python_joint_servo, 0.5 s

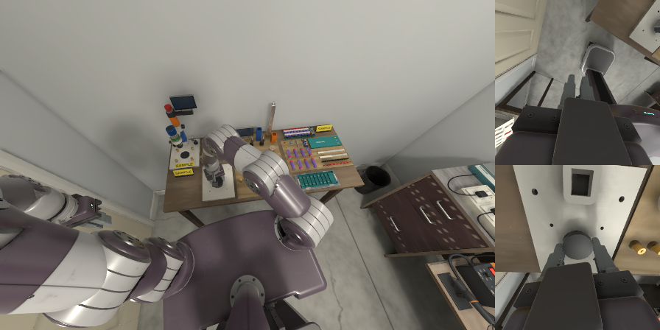R joints -30 65 19 72 -1 24 24, 447 34 47, 0 -1 -100, 12 -99 1, 55. L joints 47 -4 7 132 0 44 -39, 232 372 377, 0 0 -100, 14 -99 0, 13. Torso joints 882. Base. Camera 7 -16 892, 50 -14 -86, -27 -96 0
right.servo_j([-0.524, 1.136, 0.324, 1.265, -0.023, 0.427, 0.427])
right.gripper.move(0.055)
left.servo_j([0.819, -0.067, 0.121, 2.307, 0.006, 0.776, -0.683])
left.gripper.move(0.013)
torso.move(0.882)
base.move(0.000, 0.000, 0.000)

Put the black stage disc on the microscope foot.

right.servo_j([-0.525, 1.141, 0.325, 1.261, -0.021, 0.420, 0.425])
right.gripper.move(0.046)
left.servo_j([0.819, -0.065, 0.121, 2.305, 0.007, 0.776, -0.683])
